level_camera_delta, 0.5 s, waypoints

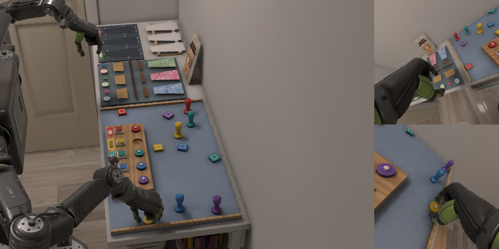R -101 1216 1077, 1 100 0, 98 -1 18, 26, tips 15 18 125, 15 76 126, 6 43 74, -10 41 66, -22 39 59. L -345 1017 1704, 0 100 -1, -95 0 -30, 26, tips 15 -18 125, 15 -76 126, 6 -43 74, -10 -40 66, -22 -39 59. Base. Camera 2046, 1 62 78, 100 -1 0

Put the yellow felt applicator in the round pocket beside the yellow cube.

R500500500501500500474t501513500i500487499m500500500r500500500l500500500 L500500501500500500501t500501500i500500500m500500500r500500500l500500500 B500500500
